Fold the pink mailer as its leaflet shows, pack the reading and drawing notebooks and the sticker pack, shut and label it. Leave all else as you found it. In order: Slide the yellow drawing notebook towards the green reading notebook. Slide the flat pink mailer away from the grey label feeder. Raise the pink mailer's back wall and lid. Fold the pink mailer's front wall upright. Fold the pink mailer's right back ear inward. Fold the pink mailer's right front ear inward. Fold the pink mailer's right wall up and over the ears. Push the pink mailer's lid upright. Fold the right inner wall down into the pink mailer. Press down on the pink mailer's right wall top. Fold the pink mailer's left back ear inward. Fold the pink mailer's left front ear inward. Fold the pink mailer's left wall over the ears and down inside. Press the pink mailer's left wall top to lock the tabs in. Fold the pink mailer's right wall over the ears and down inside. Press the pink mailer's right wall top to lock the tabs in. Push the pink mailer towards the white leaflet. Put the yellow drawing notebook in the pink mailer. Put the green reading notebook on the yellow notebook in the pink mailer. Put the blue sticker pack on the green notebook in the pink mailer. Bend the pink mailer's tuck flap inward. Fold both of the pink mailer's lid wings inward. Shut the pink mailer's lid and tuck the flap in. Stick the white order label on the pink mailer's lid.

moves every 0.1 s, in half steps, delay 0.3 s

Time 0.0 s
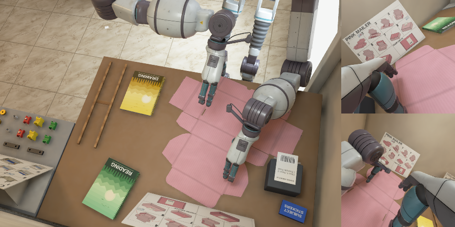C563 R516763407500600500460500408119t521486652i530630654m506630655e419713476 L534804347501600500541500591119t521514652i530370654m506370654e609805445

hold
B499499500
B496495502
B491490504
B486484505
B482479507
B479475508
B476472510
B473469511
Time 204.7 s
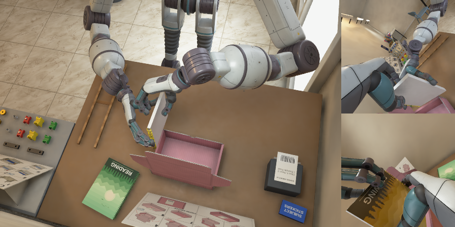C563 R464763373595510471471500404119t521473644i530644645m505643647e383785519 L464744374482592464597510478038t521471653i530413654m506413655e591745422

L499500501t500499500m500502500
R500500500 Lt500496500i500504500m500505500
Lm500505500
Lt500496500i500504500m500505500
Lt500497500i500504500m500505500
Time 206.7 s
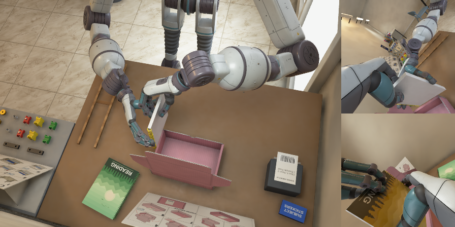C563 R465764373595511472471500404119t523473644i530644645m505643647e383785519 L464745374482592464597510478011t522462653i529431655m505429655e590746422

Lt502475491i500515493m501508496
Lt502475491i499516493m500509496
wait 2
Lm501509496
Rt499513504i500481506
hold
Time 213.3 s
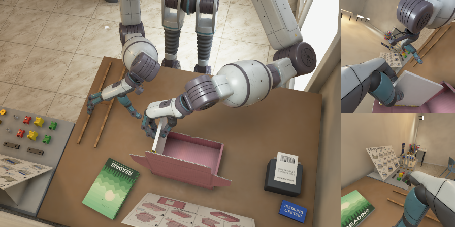C563 R418776386487588455401492512119t521461634i530655635m505655636e426793501 L466751356482592464597510478005t522458653i529433654m506431654e588745420

L488558505
L493548504
L510536499501500504500
L537520490502500511500
L559512484502500514500t500477492
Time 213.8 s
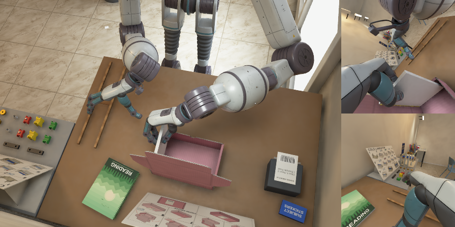C563 R418777386487588455401492512119t521461634i530655635m505655636e426793501 L465768357482592464597510478005t522458653i529433654m506431654e588751425

L567516479504500513500
L555516483504500510500
L529510490
Lt500474491m500505498
hold
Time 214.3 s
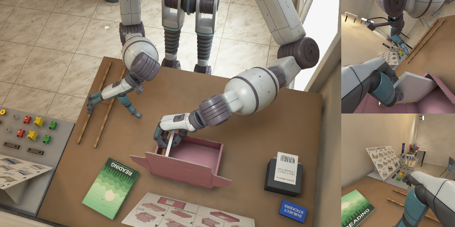C563 R418776386487588455401492512119t521461634i530655635m505655636e426793501 L474773355474590466596519478005t522458653i529433654m506433653e596753433

hold
L504504496500502500500t500485496i501509497m501503499
L507504493499506499500t500499500i500501500m500501500
L506504495500508497500t500501500i500499500m500499500
L500504497500508497500
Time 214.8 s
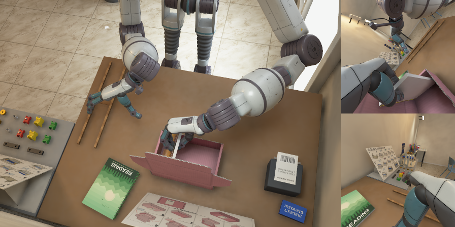C563 R418776386487588455401492512119t521461634i530655635m505655636e426793501 L478774354472590466595521478005t522459653i529433654m505433653e598753435

L499504499499506499500t499500499i500499500m500498500
L500504497499506501500i500499500m500498500
L507508499500508503500t500503499i499495500m500495500
L514514498501510504500t499506499i500487500m500489500
L517516495501510507500t499510499i500485500m500486501
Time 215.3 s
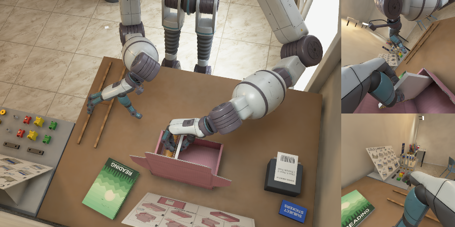C563 R418777386487588455401492512119t521461634i530655635m505655636e426793501 L479775353471590468594520473010t523462654i529432654m505432653e598753433

L517518495502510509500t499513499i501486500m500486501
L519516497502508509500t499514499i501489500m500487501
L519516497501504507500t500515500i501489501m500488501
L517514495502504509500t500516499i501489500m500489500
L517516495502504509500t500516499i500489500m500489500
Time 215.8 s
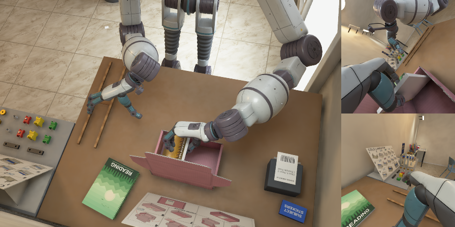C563 R418776386487588455401492512119t521461634i530655635m505655636e426793501 L482779352464589471590526465035t521473652i529416654m505417654e598754435

L517516495502504509500t500515499i500489500m500489500
L517516495502504509500t500513499i500489500m500489500
L516518496502504509500t500512499i500489500m500489500
L514524498501504507500t500510500i500489500m500489500
L514524498501502507500t500510500i500489500m500489500
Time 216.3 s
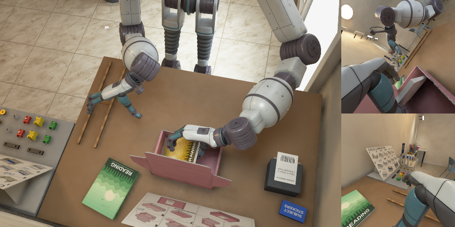C563 R418776386487588455401492512119t521461634i530655635m505655636e426793501 L487783351455586474586534462077t522497651i530399655m505399654e599757438

L516522496502502509500t500509500i500489500m500489500
L516522496502504509500t500507499i500492500m501491500
L516524496501504507500t499502500
L514524495501502504500t499497501
L513526496501502501500t499494502
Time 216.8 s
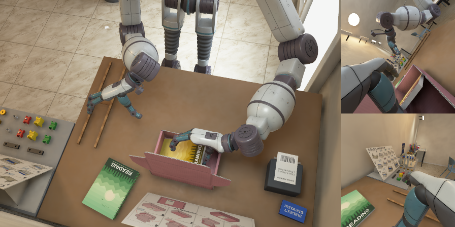C563 R418776386487588455401492512119t521461634i530655635m505655636e426793501 L490788351448582478582541460114t522516651i530381655m505382655e598760441

L513528496501502501500t499492502
L513528499t499492502
L510528499500498497500t499493502
L507524499497498494500t499494502
L506524500499498493500
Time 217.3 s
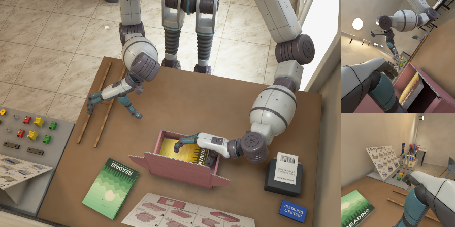C563 R418776386487588455401492512119t521461634i530655635m505655636e426793501 L494795350443580480579546458118t522515651i530377655m506377655e596762443

L506522500499496493500t500496501
L503518500498496491500
L501516499496496490500
L499516499496496490500
L499516499498496491500e510492499
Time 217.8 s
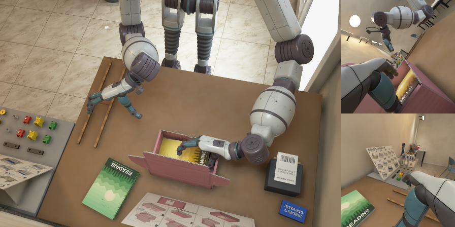C563 R418776386487588455401492512119t521461634i530655635m505655636e426793501 L496802349447582479581542460111t521509653i530377655m506377655e596763444

L500510500498496491500t501500500
L501506499499496493500
L503506500497496494500t501500500
L503504500497496494500
L503504497496496493500t501500500
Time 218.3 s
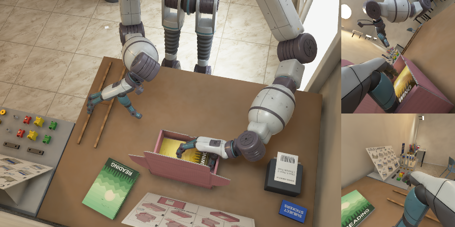C563 R418776386487588455401492512119t521461634i530655635m505655636e426793501 L497806349456586474587532462110t521508653i530377655m506377655e598761444

L502504496498496491500
L503506497496494490500
L503504497496494490500
L503502497t500501499
hold
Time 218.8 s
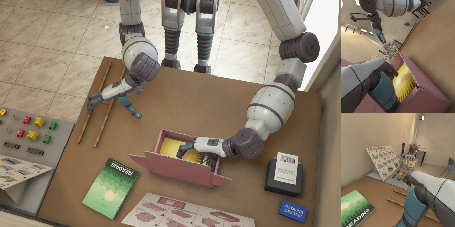C563 R418776386487588455401492512119t521461634i530655635m505655636e426793501 L498807348464589471590525464110t522508653i530377655m506377655e600760443

L501500499499500499500t500502499
hold
Lt500501500
Lt500499500
Lt500497501e488514508
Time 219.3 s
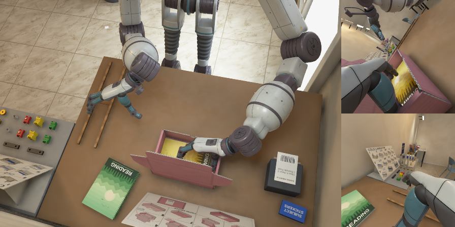C563 R418776386487588455401492512119t521461634i530655635m505655636e426793501 L498808348470590468592519467110t522507653i530377655m506377655e601759443

Le475530514
L499502501t499500501e470534517
L499502501501500499500t499502500e480522510
hold
hold
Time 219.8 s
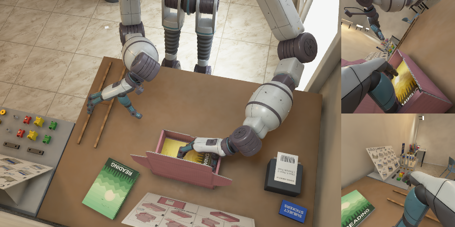C563 R418776386487588455401492512119t521461634i530655635m505655636e426793501 L498808348470590468592519466108t522505654i530377655m506377655e598762445

hold
hold
R531512480503504497500t500496497i500503497m500504497 L497468503t500498500i500503500m500503500
R561522460506508497500t500495496i500505495m500505495e543488452 L494434505t500495500i500506500m500506500
R580524451506508497500i500504496e542480440 L503416500501496499500t500492500i500509500m500509500
R579526453507508496500e553480446 L516424496503492497500t500490500i500510500m500511500
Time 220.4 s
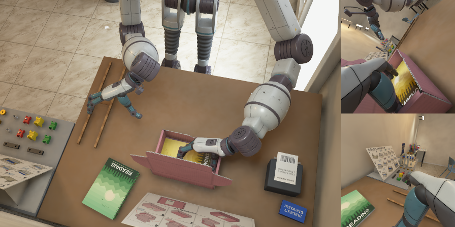C563 R418776386487588455401492512119t521461634i530655635m505655636e426793501 L498808348470590469592519467110t521507654i530377655m506377655e596765446

R576524452507510496500e574480451 L539438486505484490500t500490500i500510500m500511500
R574522454507508496500e584476456 L565454476508474485500t500491500i500511500m500511500
R576524455506508497500e581474458 L581466470509468483500t500491500i500511500m499511500
R577522454506508497500e577470457 L576470468508470485500t500491500i500511500m499511500
R576526455507508496500e574466457 L548484481505482490500t500492500i500511500m500511500
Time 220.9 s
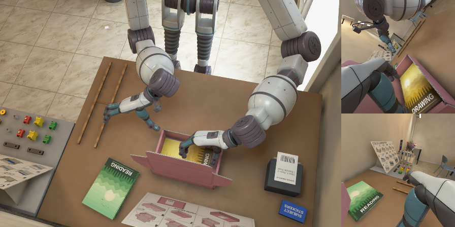C563 R437783375486591461402494520119t521456630i530660630m505660631e440788488 L502790347476592468595516473086t522496654i530390655m506389655e602758443

R569522456504508496500 Lt500492500i500505500m500505500
R542514472503504497500 Lt500491500i500505500m500505500
L499502501500500500500t500500499m500502500
R499498501 Lt500493499i500509499m500506499
R499498501499500499500 Lt500499500i500501500m500502500
